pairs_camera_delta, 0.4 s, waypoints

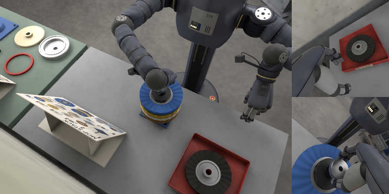R 68 -46 923, 3 51 86, 40 -80 46, 43, tips 15 17 124, 24 75 125, 5 76 125, -10 43 56, -22 42 51. L 378 47 802, 2 51 86, 28 -83 48, 57, tips 15 -11 124, 24 -82 125, 6 -83 126, -10 -40 66, -21 -40 59. Base. Camera 994, -3 -51 -86

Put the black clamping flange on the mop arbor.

R: position x=+0 y=+5 z=+9 rotation rx=+0.1 ry=+2.4 rz=+4.6 grip=-14 thumb thumb_x=+3 thumb_y=+35 thumb_z=-10 index index_x=-2 index_y=-17 index_z=-4 middle middle_x=+0 middle_y=-18 middle_z=-6 ring ring_x=+0 ring_y=-1 ring_z=+0 little little_x=+0 little_y=+0 little_z=+0 | L: position x=-1 y=-1 z=+1 grip=+1 thumb thumb_x=+0 thumb_y=+1 thumb_z=+0 index index_x=+0 index_y=+0 index_z=+0 middle middle_x=+0 middle_y=-1 middle_z=+0 ring ring_x=+0 ring_y=+0 ring_z=+0 little little_x=+0 little_y=+0 little_z=+0 | base forward=+0 left=+0 turn_left=+0.0
